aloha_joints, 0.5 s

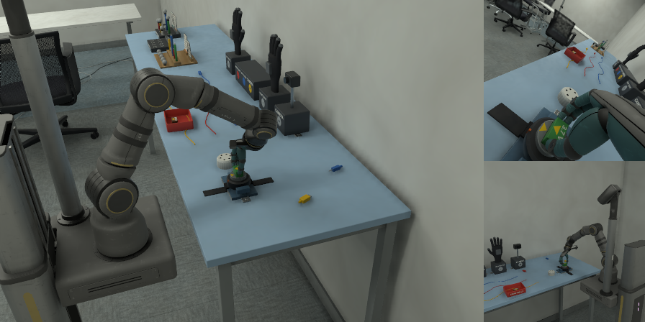R joints -17 24 -12 101 46 71 -102, 420 152 71, -21 0 -98, 2 100 -1, 31, tips 13 16 104, 18 60 105, 4 60 105. Torso joints 513. Base. Camera 96 -962 795, 25 82 -52, 95 -31 -4
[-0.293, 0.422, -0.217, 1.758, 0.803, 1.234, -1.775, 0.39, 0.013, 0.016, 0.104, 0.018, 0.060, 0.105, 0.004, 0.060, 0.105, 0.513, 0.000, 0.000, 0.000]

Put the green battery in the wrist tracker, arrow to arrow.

[-0.289, 0.433, -0.214, 1.761, 0.807, 1.224, -1.786, 0.19, 0.016, 0.044, 0.095, 0.017, 0.041, 0.100, 0.004, 0.050, 0.102, 0.513, 0.000, 0.000, 0.000]
